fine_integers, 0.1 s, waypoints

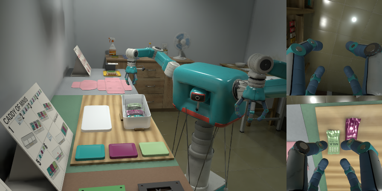R 258 -501 898, 0 0 -100, 96 28 0, 36, tips 0 -25 123, 25 0 123, 0 25 123, -25 0 123. L 334 443 990, 0 0 -100, -85 -52 0, 57, tips 0 35 123, 35 0 123, 0 -35 123, -35 0 123. Base. Camera 1209 865 1323, -59 -75 -30, -80 60 5
25778,-50055,89796,18855,25092,-36,3609,0,-2487,12281,2452,0,12315,0,2462,12302,-2476,0,12322,33446,44319,98964,27383,-15339,-60,5658,0,3491,12310,3497,0,12302,0,-3506,12291,-3525,0,12335,0,0,0

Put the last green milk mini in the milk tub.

24749,-49499,89378,18859,25081,-36,2723,0,-1687,12281,1952,0,12315,0,1662,12302,-1977,0,12322,33491,44321,98953,27352,-15488,-66,5653,0,3478,12333,3509,0,12298,0,-3549,12369,-3493,0,12330,3,0,-3
